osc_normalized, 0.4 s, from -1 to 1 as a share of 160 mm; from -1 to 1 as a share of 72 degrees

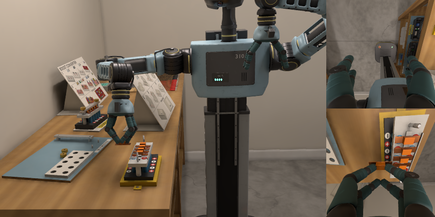R 487 -389 985, 29 -1 -96, 3 100 0, 15, tips 19 -16 131, 19 16 131, -19 7 128, -19 -8 128. L 308 101 1187, 0 0 -100, 0 -100 0, 112, tips 19 66 131, 19 -66 131, -19 -66 131, -19 66 131. Base. Camera 1532 -133 1390, -96 -10 -28, -9 99 -5

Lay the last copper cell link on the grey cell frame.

[0.214, 0.251, 0.014, 0.002, 0.000, 0.016, 0.99, 0.000, 0.012, -0.007, 0.000, -0.016, -0.008, 0.000, -0.015, -0.009, 0.000, 0.016, -0.011, 0.002, 0.004, -0.001, 0.000, 0.000, 0.000, -1.00, 0.000, 0.000, 0.000, 0.000, 0.000, 0.000, 0.000, 0.000, 0.000, 0.000, 0.000, 0.000, 0.000, 0.000, 0.000]
